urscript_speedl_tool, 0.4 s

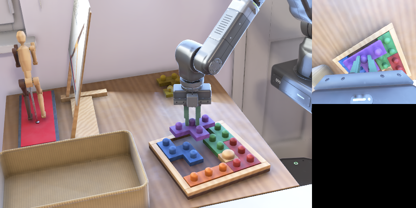R 77 777 1189, 0 100 0, 100 0 -4, 21. Camera 863, -2 51 86, 100 5 0

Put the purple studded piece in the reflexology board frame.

speedl(in_tool([0.001, -0.001, 0.070, 0.02, 0.00, 0.00]), a=5)
rq_move(255)
